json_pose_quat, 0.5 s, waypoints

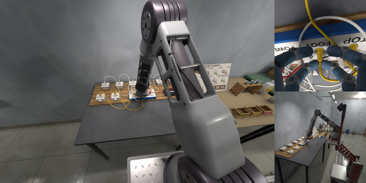R 821 85 73, 51 -7 -86, 15 99 0, 22, tips 18 -19 131, 18 19 130, -18 8 144, -18 -9 145. Base. Head -6 45. Camera 230 182 692, 71 -7 -70, -10 -100 0
{"arm": {"position": [0.821, 0.085, 0.073], "rotation": [0.266, 0.071, 0.961, -0.019], "gripper": 0.022, "thumb": [0.018, -0.019, 0.131], "index": [0.018, 0.019, 0.130], "middle": [-0.018, 0.008, 0.144], "ring": [-0.018, -0.009, 0.145]}, "base": [0.000, 0.000, 0.000], "head": [-0.100, 0.780]}

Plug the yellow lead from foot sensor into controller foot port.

{"arm": {"position": [0.819, 0.085, 0.078], "rotation": [0.258, 0.071, 0.963, -0.019], "index": [0.018, 0.020, 0.131], "middle": [-0.018, -0.005, 0.139], "ring": [-0.018, 0.004, 0.139]}, "head": [-0.101, 0.780]}
